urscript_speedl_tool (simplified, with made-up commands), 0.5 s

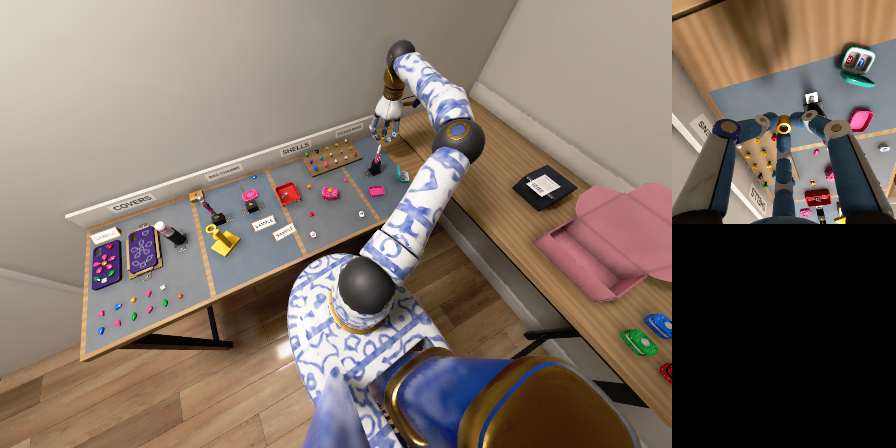R 173 551 684, 0 100 0, -32 0 -95, 17, tips 0 -16 146, 14 8 146, -15 8 146. Base. Camera 1511, 0 87 50, 100 0 0

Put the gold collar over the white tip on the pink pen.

speedl(in_tool([-0.003, 0.135, -0.076, 0.01, -0.01, -1.26]), a=5)
rq_move(252)
set_thumb([0.000, 0.000, 0.000])
set_index([0.000, 0.000, 0.000])
set_middle([0.000, 0.000, 0.000])
set_base([0.000, 0.000, 0.000])
